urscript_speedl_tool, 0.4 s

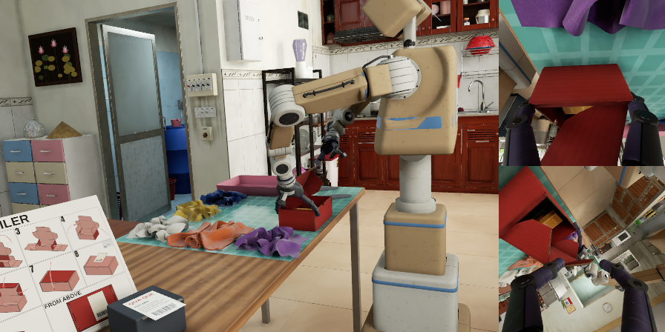R 275 272 1679, -33 43 -84, 61 -58 -54, 54, tips 0 -35 146, 0 35 147. L 142 424 1521, 24 85 47, -90 0 44, 126, tips 0 72 146, 0 -74 145. Base. Camera 1287, -1 16 99, 100 7 0

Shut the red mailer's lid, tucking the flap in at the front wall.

speedl(in_tool([-0.093, 0.024, -0.012, 0.46, 0.51, -0.91]), a=5) # right
rq_move(145) # right
set_thumb([0.000, 0.000, 0.000]) # right
set_index([0.000, 0.000, 0.000]) # right
speedl(in_tool([0.000, 0.000, 0.000, 0.00, 0.00, 0.00]), a=5) # left
rq_move(23) # left
set_thumb([0.000, 0.000, 0.000]) # left
set_index([0.000, 0.000, 0.000]) # left
set_base([0.000, 0.000, 0.000])
